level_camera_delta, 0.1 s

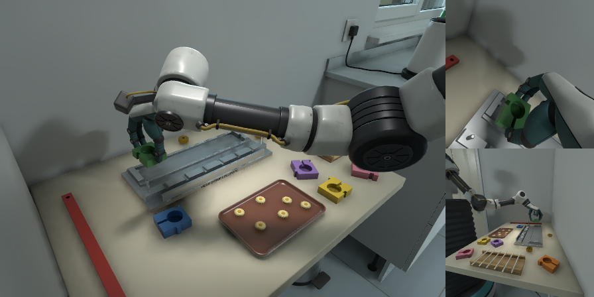R -153 337 529, -5 100 4, -71 -6 70, 52, tips 15 13 124, 24 80 125, 6 80 125, -10 42 56, -22 42 51. Base. Camera 425, 1 53 85, 100 -2 0

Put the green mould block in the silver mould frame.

R493523519501512500485t501522497i499488498m500489497r500500500l500500500 B500500500
